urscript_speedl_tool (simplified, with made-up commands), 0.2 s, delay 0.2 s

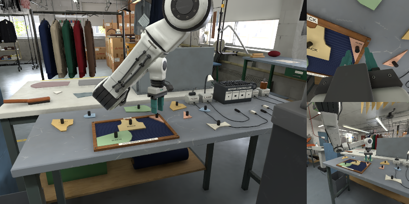R 22 381 966, 0 100 0, 65 0 76, 38. Base. Camera 1295, 0 33 94, 100 -1 0

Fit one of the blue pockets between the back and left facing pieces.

speedl(in_tool([-0.112, 0.231, -0.005, 0.00, 0.00, 0.00]), a=5)
rq_move(151)
set_base([0.000, 0.000, 0.00])
